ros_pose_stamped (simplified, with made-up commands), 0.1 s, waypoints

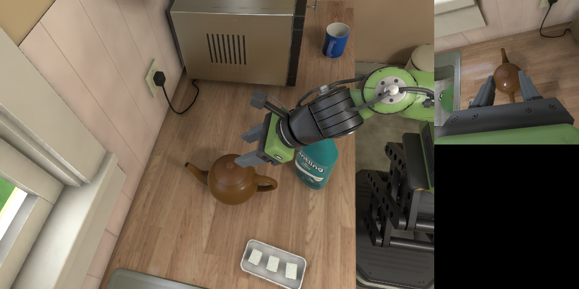R 197 -587 1097, -6 -67 -74, -100 7 2, 50. Camera 523 -518 1653, -50 -20 -84, -19 97 -12
pose: {position: {x: 0.1975, y: -0.5874, z: 1.0972}, orientation: {x: 0.637, y: -0.680, z: 0.242, w: 0.271}}
gripper: {position: 0.0505}

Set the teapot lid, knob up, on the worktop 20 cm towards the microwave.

pose: {position: {x: 0.1986, y: -0.5929, z: 1.0845}, orientation: {x: 0.647, y: -0.679, z: 0.237, w: 0.254}}
